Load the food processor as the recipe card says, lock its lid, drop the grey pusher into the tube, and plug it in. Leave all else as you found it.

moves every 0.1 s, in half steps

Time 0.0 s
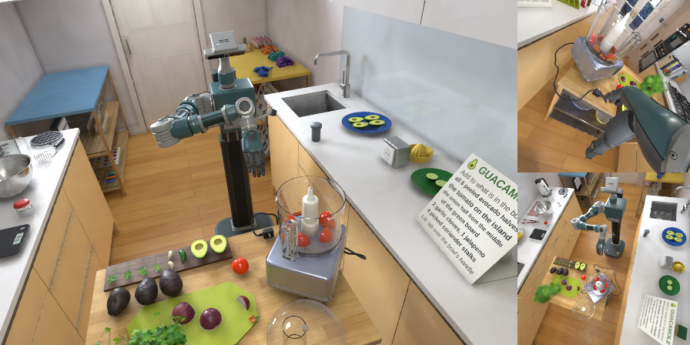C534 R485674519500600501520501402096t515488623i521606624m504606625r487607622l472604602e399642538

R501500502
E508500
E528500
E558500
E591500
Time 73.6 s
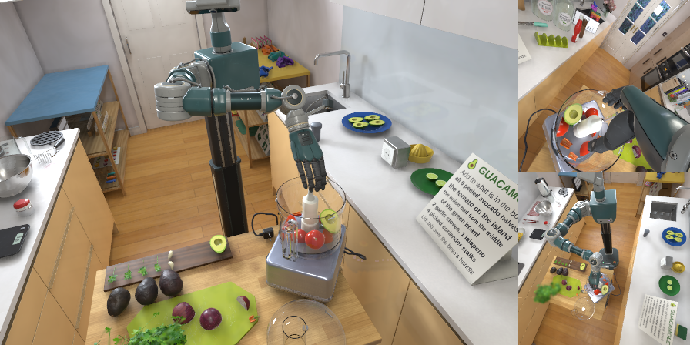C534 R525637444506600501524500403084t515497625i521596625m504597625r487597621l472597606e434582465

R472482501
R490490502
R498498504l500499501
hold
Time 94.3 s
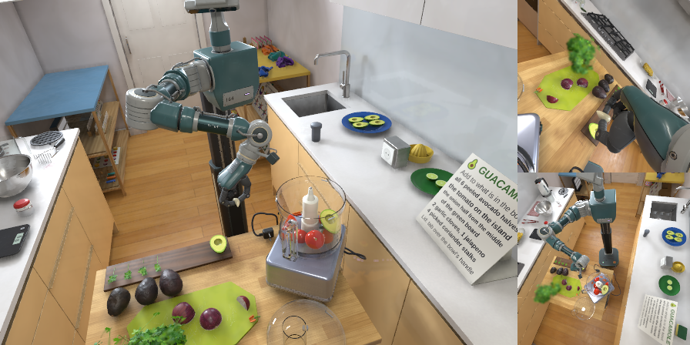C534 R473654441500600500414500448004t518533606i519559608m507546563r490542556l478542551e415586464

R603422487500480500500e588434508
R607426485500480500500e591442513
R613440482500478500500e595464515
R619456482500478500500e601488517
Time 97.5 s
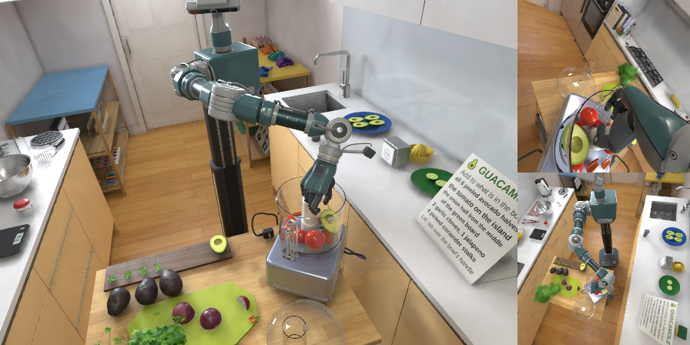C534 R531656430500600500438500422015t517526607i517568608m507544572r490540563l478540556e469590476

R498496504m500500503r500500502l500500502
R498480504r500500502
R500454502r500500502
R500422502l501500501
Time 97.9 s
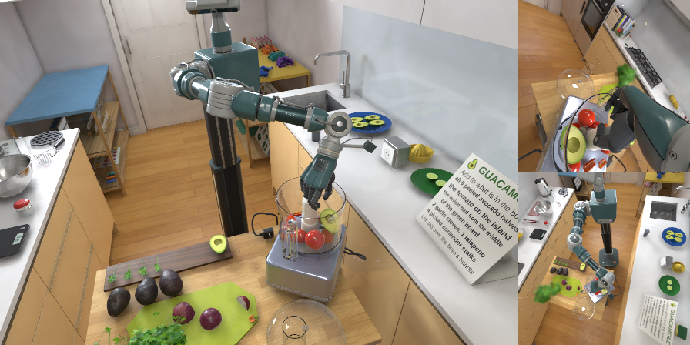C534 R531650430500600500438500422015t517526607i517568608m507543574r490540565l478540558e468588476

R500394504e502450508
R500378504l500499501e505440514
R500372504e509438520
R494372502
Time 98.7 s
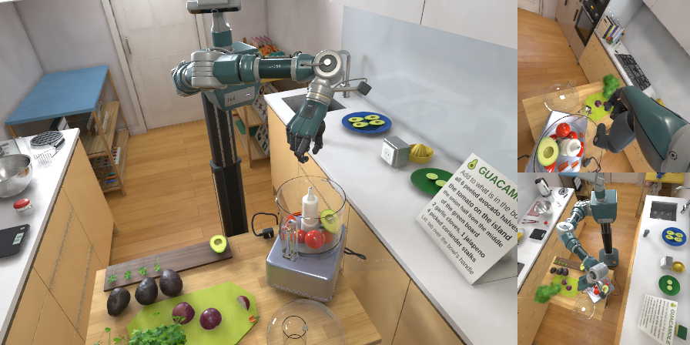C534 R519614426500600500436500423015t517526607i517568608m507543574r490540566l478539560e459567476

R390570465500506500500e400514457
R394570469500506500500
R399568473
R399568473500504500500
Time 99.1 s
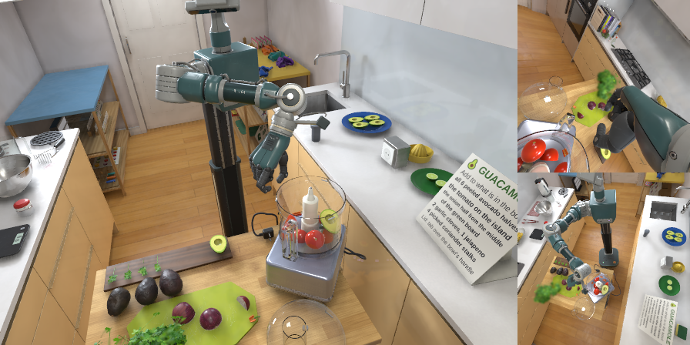C534 R498627420500600500433500425015t517526607i517568608m507543575r490540566l478539560e438571468

R396570471500506500500
R395570473500506500500e419532488
R395570477500506502500e422526496
R395568485e420528500
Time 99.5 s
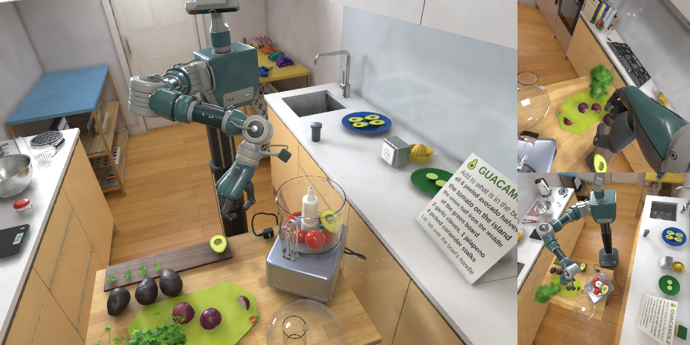C534 R473645413500600500430500428015t517526607i517568608m507543575r490540566l478539560e419578466

R396570495500506500500e418532504
R394572507498506500500e418534508
R397574517498506500500e419532514
R399572531500506500500
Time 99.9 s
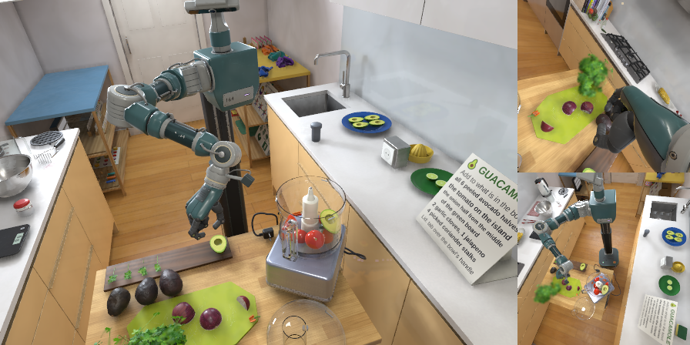C534 R450661415500600500427500431015t517526607i517568608m507543575r490540566l478539560e401584468

R400572543500506500500
R402570551500504500500
R405570555500504500500e422542536
R407568557500506500500e422540542
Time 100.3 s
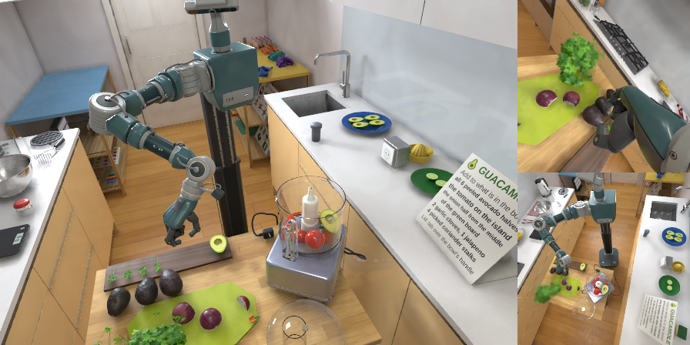C534 R429676426501600500425500434015t517526607i517568608m507543575r490540566l478539560e383592474

R407570557500506502500
R407570557500506500500
R407570557500506500500
R409566555
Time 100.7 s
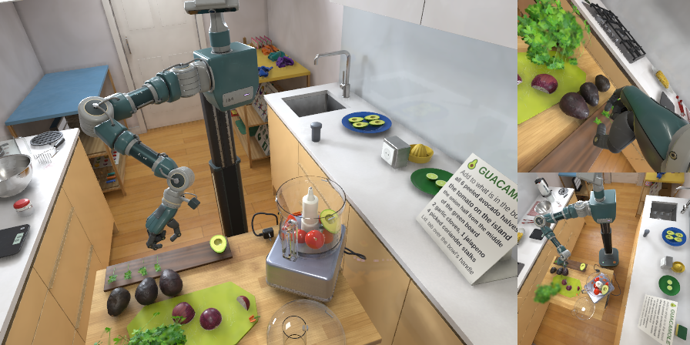C534 R409692438500600500422500437015t517526607i517568608m507543575r490540566l478539560e369598484

R417560552500504500500e450522551
R432548543500504500500
R453534530
R473520517500502500500
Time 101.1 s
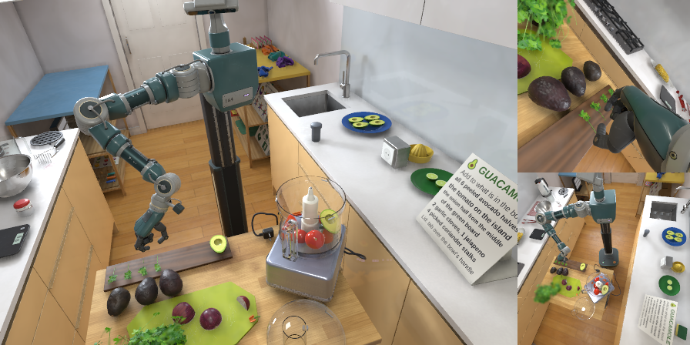C534 R396701445500600500421500439015t517526607i517568608m507543575r490540566l478539560e360602493

R488510509
hold
hold
R500498504
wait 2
R498528508t500502500i500499500
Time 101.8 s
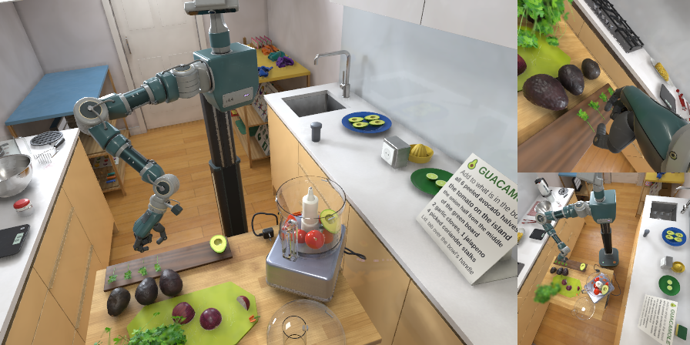C534 R395702446500600500420500439015t517526607i517568608m507543575r490540566l478539560e360602493

R499558514t500504499i500496499m500500497r500500498l501501498
R499574514t500501500i500499500m500500499r499500500l501500500e531530472
R500570508t500503499i500497499m500500499r500500499l500500499
R500558508t500499500i500501500m500500502r500500501l500500501
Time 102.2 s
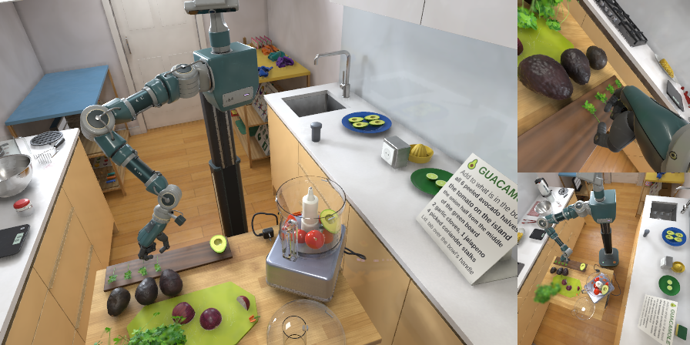C534 R394716447500600500420500440011t517528606i517566607m507543573r490540565l479539559e366607488

R500540504e516528491
R500522504i500501501
R500508504
hold
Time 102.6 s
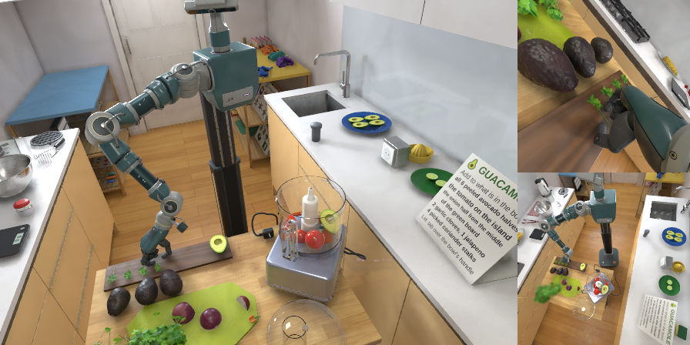C534 R394722448500600500420500440012t517527606i518566607m507543575r490540566l479539559e368610487

hold
Rt500505500i500495500
hold
Ri500495500
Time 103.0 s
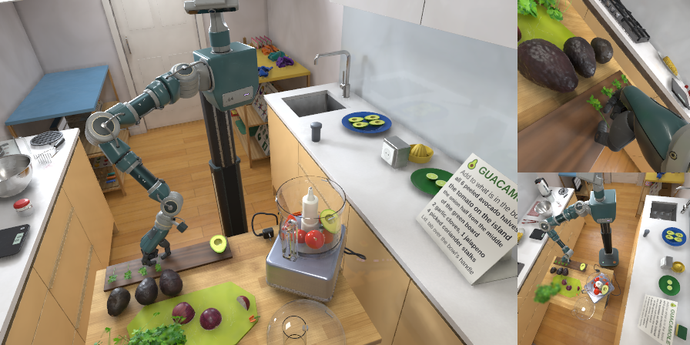C534 R394722447500600500420500440006t517531606i518562607m507543575r490540566l479539559e368610487

Ri500495500
Rt500501500
Rt500502500i500496500
Rt500503500i500496500
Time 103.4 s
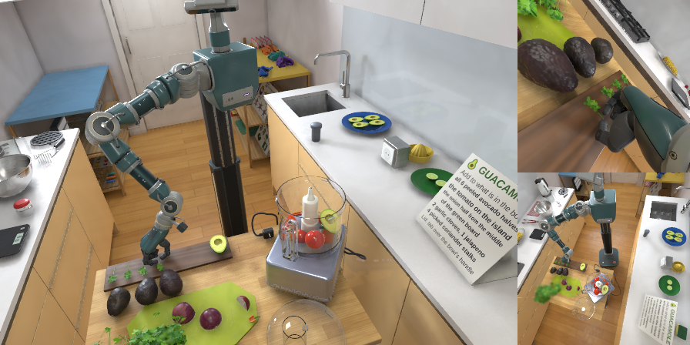C534 R394722448500600500420500439002t517534606i518557607m507543575r490540566l479539559e368610487

Rt500504500i500496500
Rt501500500i500499500
Rt501502498i501498498m500500498r500500499l500500499
Rt501504497i501496497m500500497r500500497l500500497
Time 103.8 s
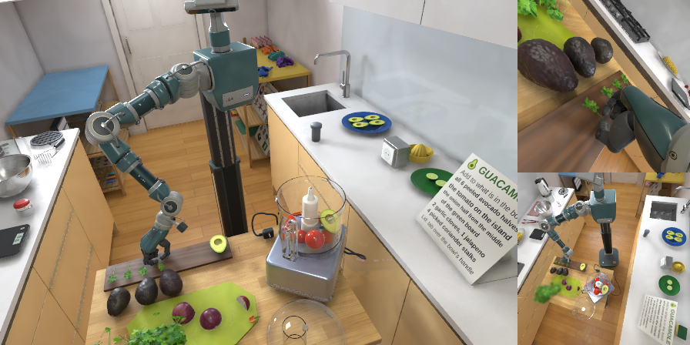C534 R394722448500600500420500439000t518534606i519556607m507543573r490540565l479539559e368610487

Rt500503498i500498498m500500497
Rt500503499i500497499m500500497r500500497l501500497
Rt500504499i501496499m500500497r500500497
R500496504t500503499m500500497l501501498
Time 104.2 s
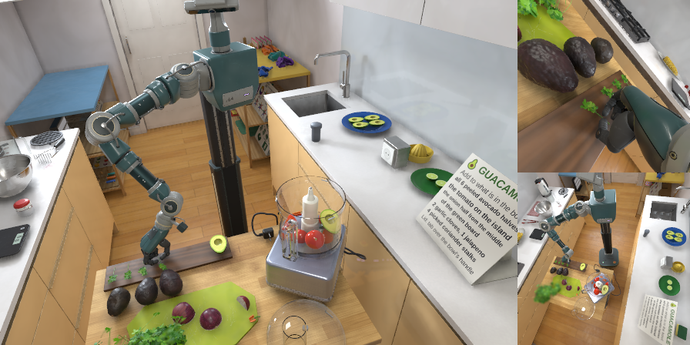C534 R394722448500600500420500439000t518535606i519556607m507543569r490540561l479539555e368610487

R500492504t500502500i500498500m500500497r500501497l500501498
R500488502i500498499
R500484502m500501498
R502470502t500503499i500497499
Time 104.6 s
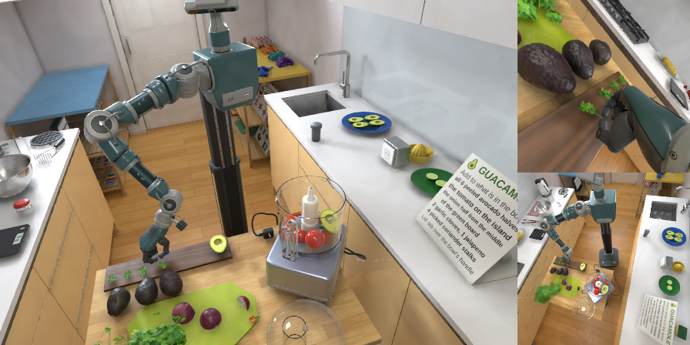C534 R394719448500600500420500439000t517535606i519555608m507544566r490541559l479540554e367609488

R506448500500498500500
R522428499500490500500
R550414496500480500500
R576412492500468500500m500500501
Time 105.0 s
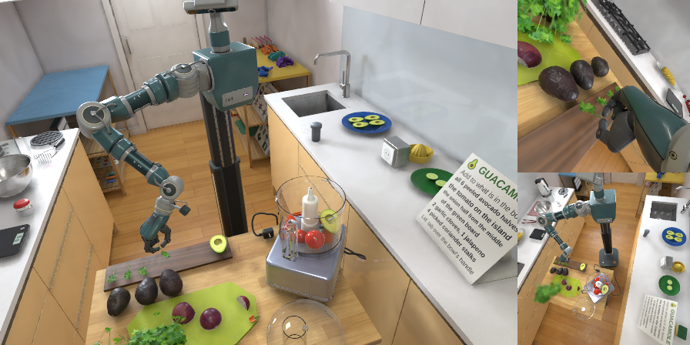C534 R399706447500600500425500434000t517535606i519555608m507544566r490541559l479540553e362605492

R596420489500460500500t501504498i501496498m500499500
R603426487500456502500m500500499r499501499l500501499
R607428487498454500500t501505497i501495497m500500498
R607428487498454500500m500501498r500501498l500501498e523488475
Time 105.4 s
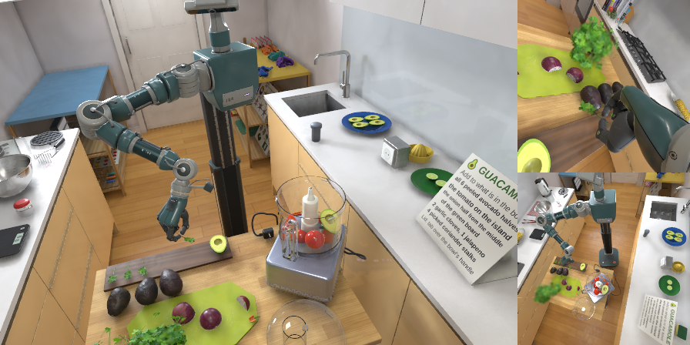C534 R423688443500600500454500411000t518535606i519555608m507544565r490542558l478541553e364603489

R606426489500454500500t500506497m500501498r500501498
R608426489500454500500i501494497
R606428489500454500500m500500499
R606426489500454500500r500501499
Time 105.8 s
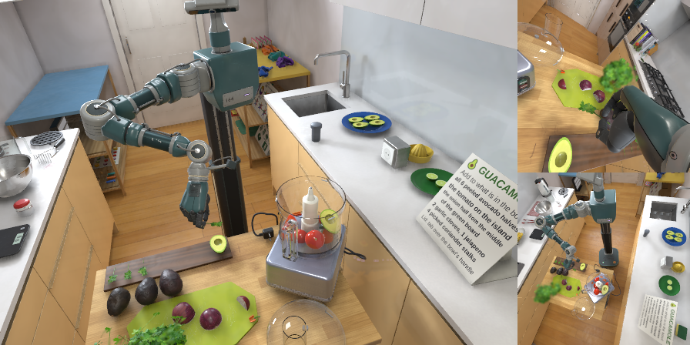C534 R443674440499600500482500402000t517535606i519555608m507545563r490543556l478542551e371600482

R606426489500454500500
R608426489500454498500
R608426489500456498500
R606426489498456500500
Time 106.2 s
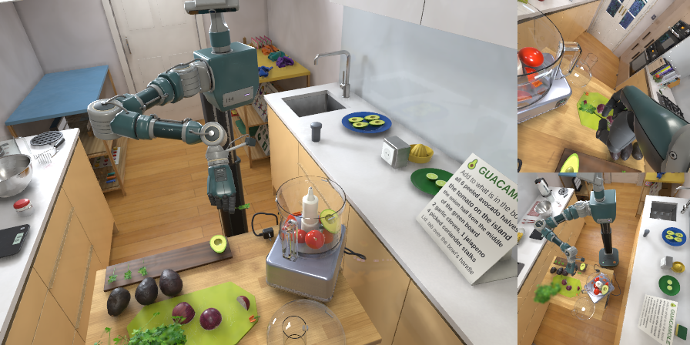C534 R469657436500600500520501402000t517535606i519555608m507545563r490543556l478542551e381597475

R606428489498454500500e557466471
R606428489500454500500e561462473
R606426489500454500500e567470475
R606426489500454498500e567472479
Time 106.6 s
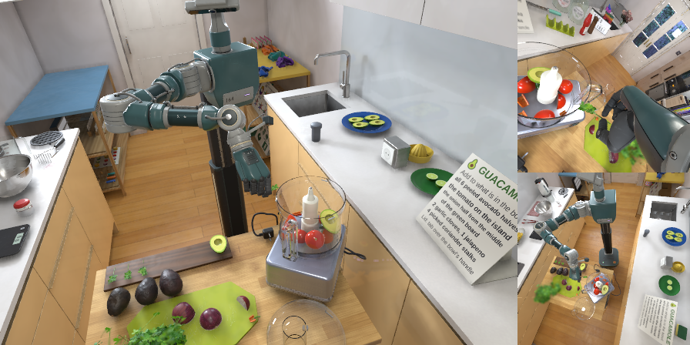C534 R491641433499600500552501415000t517535606i519555608m507545563r490543556l478542551e396590469

R606428489500454498500
R608432489498454500500
R614442488498454500500
R618464488500454498500
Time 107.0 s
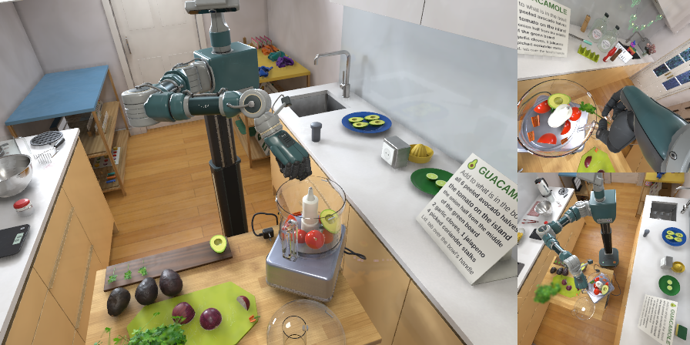C534 R515628429499600500578501437000t517535606i519555608m507545563r490543556l478542551e414584465

R617490486500456498500
R598522489498464500500
R566554495498476500500
R532576498500488498500e532540500
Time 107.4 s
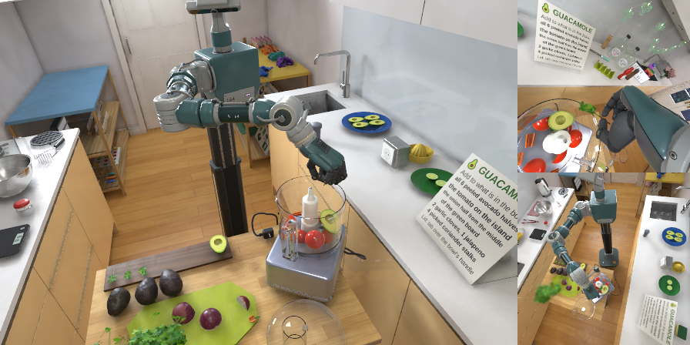C534 R534634426500600500590501457000t517535606i519555608m507545563r490543556l478542551e434589464

R508584502500496498500e508542500
R498576502e502534500
R500560504e502528500
R502538504e502522502
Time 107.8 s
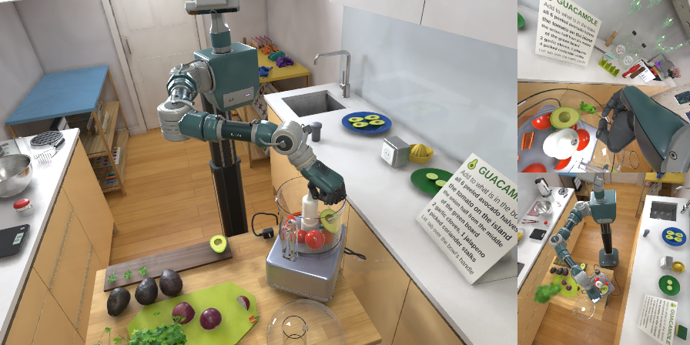C534 R534649426500600501591500458000t517535606i519555608m507545563r490543556l478542551e435596464

R502516506
hold
R500500504
hold
hold
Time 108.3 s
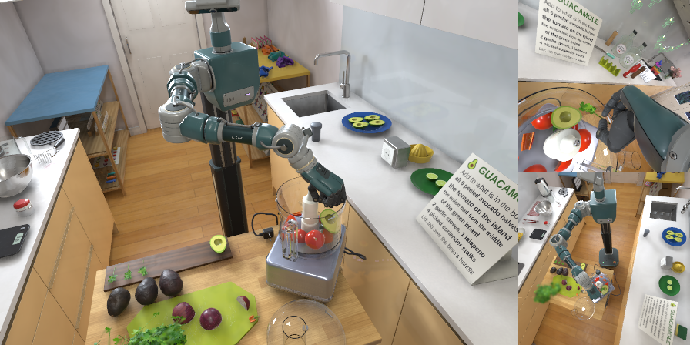C534 R534650426500600500591500458000t517535606i519555608m507545563r490543556l478542551e435597464

R500498504
Rt500503499i500497498
Rt500499500i500499500
Ri500501500
R500498504t500498500i500502500
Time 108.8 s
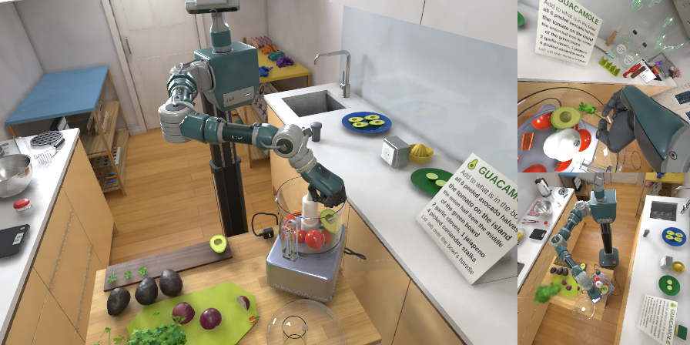C534 R534650426500600500591500458000t517534606i519555608m507545563r490543556l478542551e435597464

Rt500497500i500503500
Rt500494501i499508500m500499503r500498502l500499502
R500498504t500492501i499510499m500500506r500497504l501498503
Rt500496500i499508500m500500506r500498507l501498505
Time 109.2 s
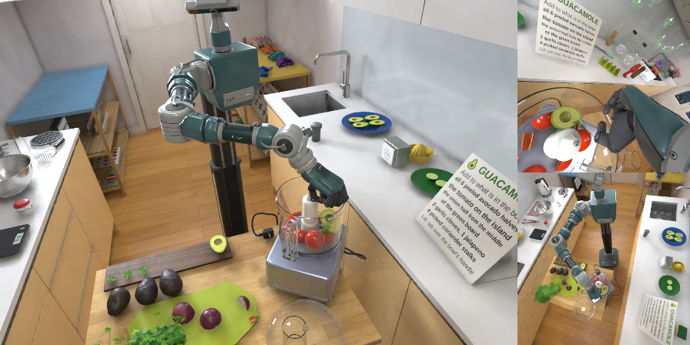C534 R534650426500600500591500458010t517528607i518563608m507544566r490541558l478540553e435597464

Rm499500506l500500504
Rm499499505r500499503l500500502
Rr500500502l500500502
R500496504m500500502r500500502
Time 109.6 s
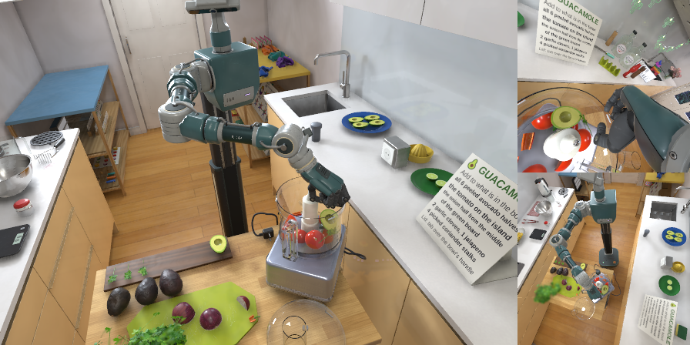C534 R534650426500600500591500458013t517527607i517567608m506544573r490540564l478540557e435597464

R492484504498502500500r500500502l500500502
R476466507498508500500
R444464509500522500500r500500501
R405478513500536500500
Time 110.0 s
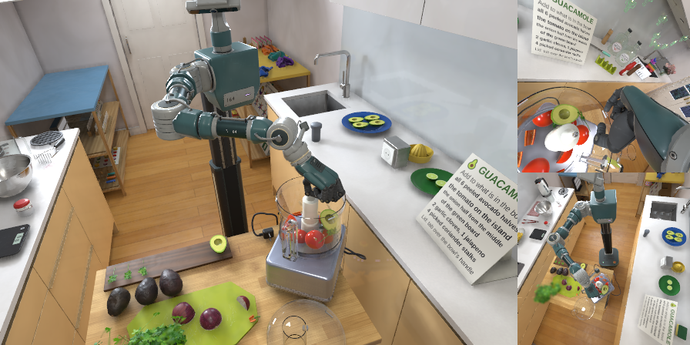C534 R529645427500600500587500451013t517527607i517567608m506544574r490540566l478540559e429594463

R379494514500546500500l501499501
R369502515500550500500e387486514
R369508517502552500500e395492519
R371516517502554500500e399500525
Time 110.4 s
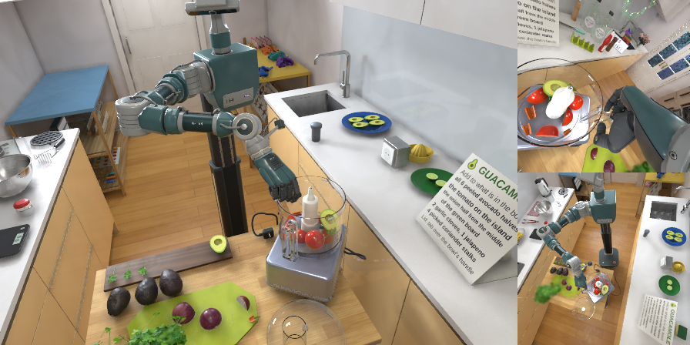C534 R501645429501600500564499423013t517527607i517567608m506544574r490540566l479539560e404591466

R375526516500554502500
R375540514500554502500
R377550514502552502500
R379558514502552502500
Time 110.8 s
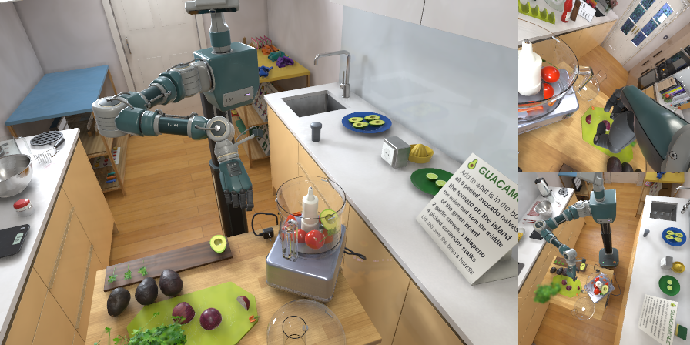C534 R474653432501600500529499404013t517527607i517567608m506544574r490540566l479539560e385594473

R383562514500552502500
R383564514500552502500
R383564514502552502500e444512539
R383564514502552500500e452506538
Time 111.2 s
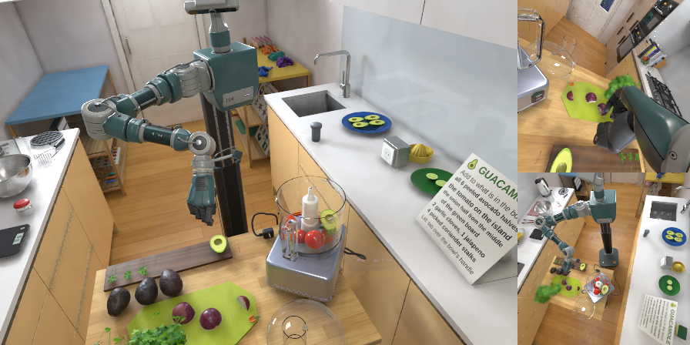C534 R451665435500600500496500400013t517527607i517567608m506544574r490540566l479539560e372599481

R385564514500552500500e456510538
R385564514500552502500
R385564514500552502500
R385562514500552500500
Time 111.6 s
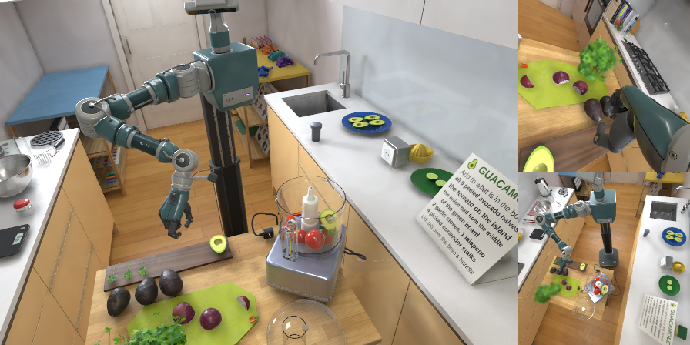C534 R423680438500600500454500411013t517527607i517567608m506544574r490540566l479539560e364601489

R383562514500552500500
R383562514500550502500
R389560514500548502500
R397556513500546500500
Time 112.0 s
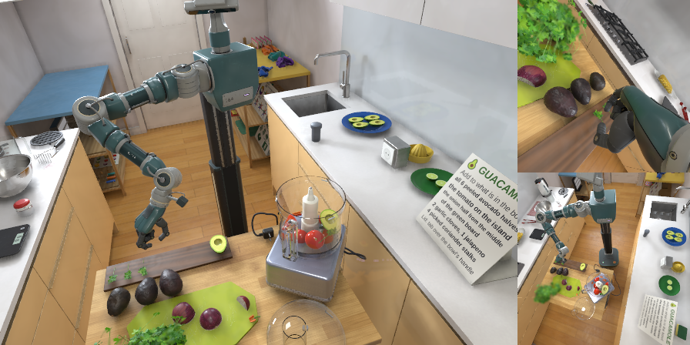C534 R398694440500600500424500435013t517527607i517567608m506544574r490540566l479539560e359602495

R417546512500538500500
R440532509500528500500
R464518506500516500500
R484506503500508500500
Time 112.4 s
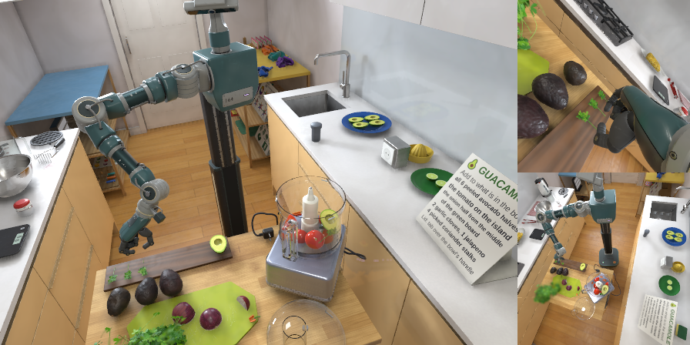C534 R384702442501600500412500453013t517527607i517567608m506544574r490540566l479539560e358602496

R496500504
R502500504500500502500
hold
hold
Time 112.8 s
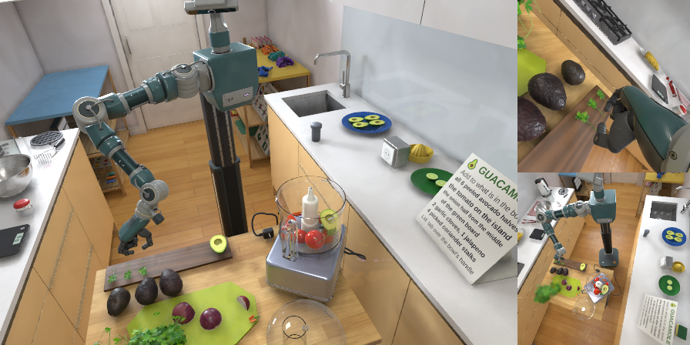C534 R383702442500600500411500454013t517527607i517567608m506544574r490540566l479539560e358602496

hold
R498516506500488500500
R497536510500478500500
R497552514500472500500
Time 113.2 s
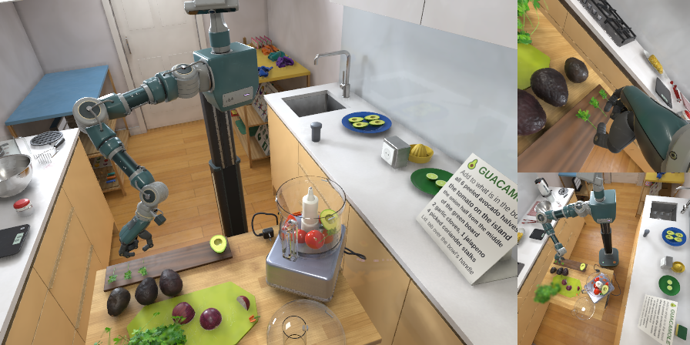C534 R383706442500600500415500447013t517527607i517567608m506544574r490540566l479539560e358603496

R497558514500472500500
R499556510500482500500e517514481
R500548504e523512475
R502536502498498498500
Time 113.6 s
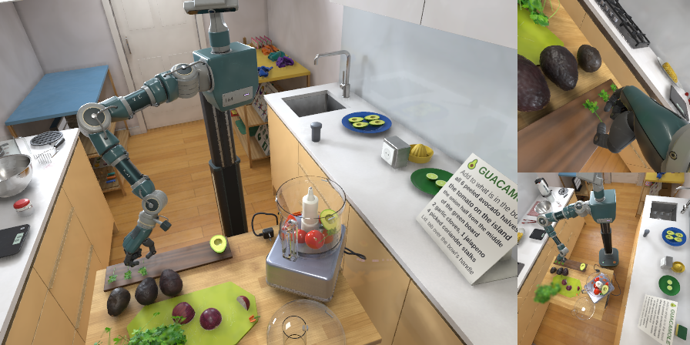C534 R382718444500600500423500436013t517527607i517567608m506544574r490540566l479539560e361606492

R502526504
R500514504500500500500
R500506502
hold
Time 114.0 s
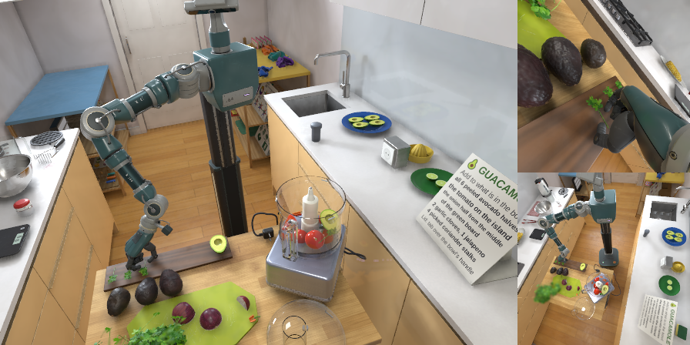C534 R382722444500600500423500436013t517527607i518566607m506544574r490540566l479539560e363607490

hold
Rt500503500i500498501
Rt500505500i500495501
R502500504
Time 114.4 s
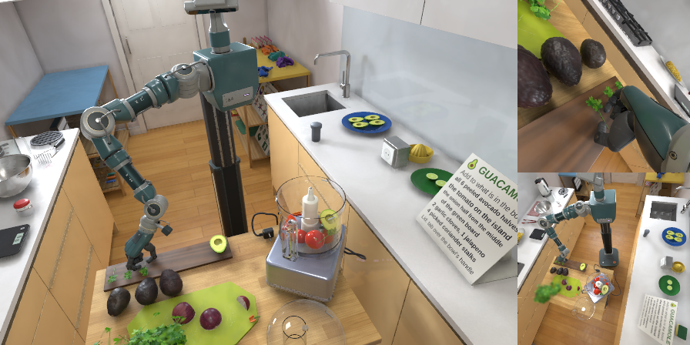C534 R382722444500600500423500436008t517531607i518563608m506544574r490540566l479539560e363607490

Ri500495500
Rt500502500i500495500
Ri500495500
Rt500499499i500499499
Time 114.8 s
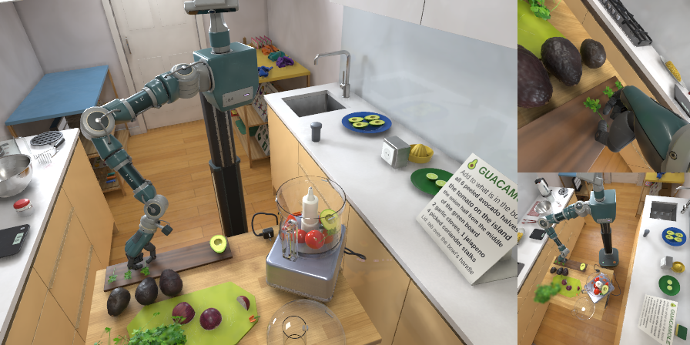C534 R382722444500600500423500436005t517532607i518560608m506544574r490540566l479539560e363607490

Rt500501498i500498498m500500499r500500498l500501498
Rm500500497r500500497l500500497
Rt501503499i501497500r500500497
Ri500497500m500500497r500500497l500500498
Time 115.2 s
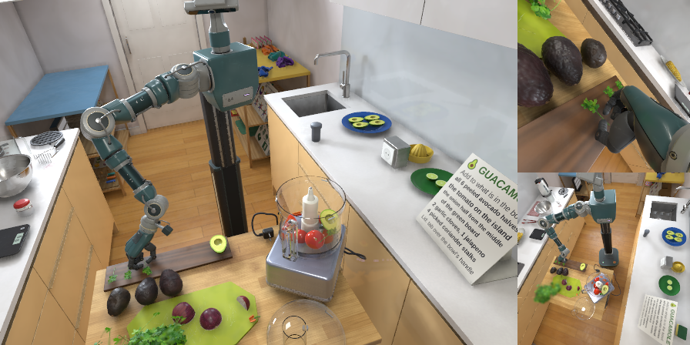C534 R382722444500600500423500436003t518533605i519559606m506544571r490540563l479539557e363608490

R500494502t500502500m500500497l500501498
R500490502t500503499i500497499m500500497r500501498
R500484502i501497499m500500497r500501498l500501498
R502478502t500502500i500498500
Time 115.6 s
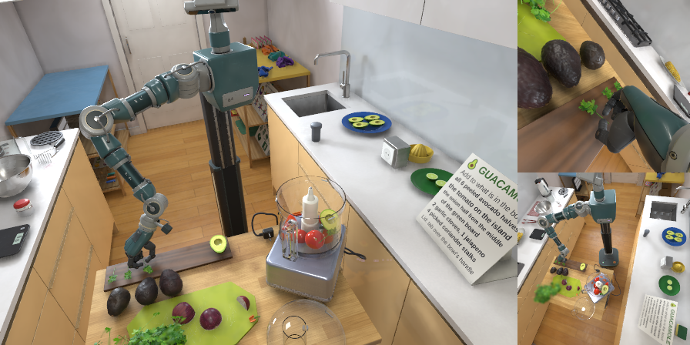C534 R382720444500600500423500436001t518534605i519557607m506544567r490541560l478540555e362607491

R506458502r500501498
R514436501i500497499
R542418498500496500500t500503499
R572410494498494500500i501496499
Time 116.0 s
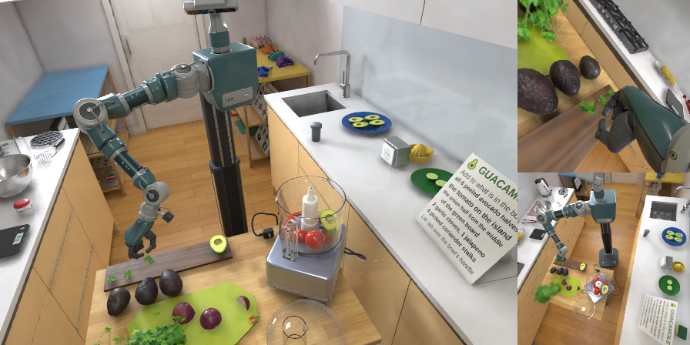C534 R388706443500600500425500434001t518534606i519557608m506544566r490542559l478540554e358603496

R598414491498492500500t500504498i501496498m500500499l500500499
R612424490500492502500t500505498i501495498m500501498r499501498l500501498
R620428490502492502500i501495497m500501498
R620428490500492500500t500506497m500501498r500501498l500501498
